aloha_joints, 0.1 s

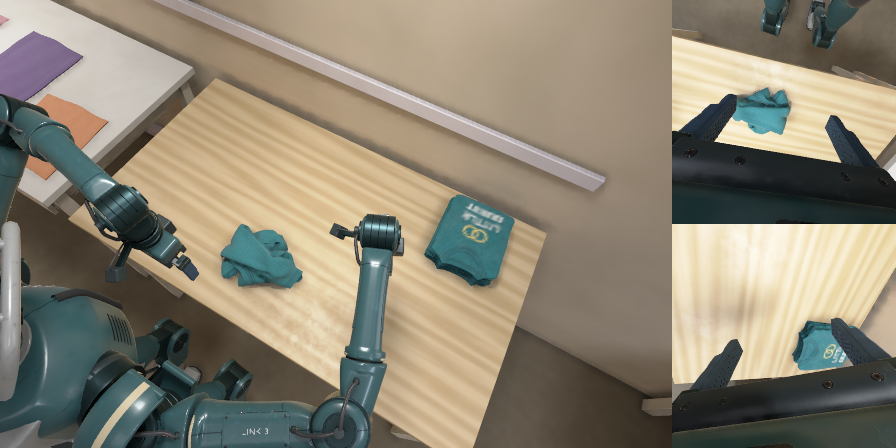R joints 107 62 -93 84 -91 89 -95, 539 -408 1073, 27 -3 -96, 87 44 23, 110. L joints 120 8 -84 106 -59 91 -80, 285 -45 1115, 0 0 -100, 0 100 0, 110. Torso joints 378. Base. Camera 192 -465 1844, 41 21 -89, 51 -86 3
[2.088, 0.143, -1.472, 1.853, -1.032, 1.584, -1.402, 1.00, 1.875, 1.086, -1.621, 1.464, -1.582, 1.560, -1.651, 1.00, 0.378, 0.000, 0.000, 0.000]

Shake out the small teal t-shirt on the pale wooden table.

[2.088, 0.143, -1.472, 1.853, -1.032, 1.584, -1.402, 1.00, 1.863, 1.093, -1.615, 1.523, -1.586, 1.551, -1.425, 1.00, 0.378, 0.000, 0.000, 0.000]
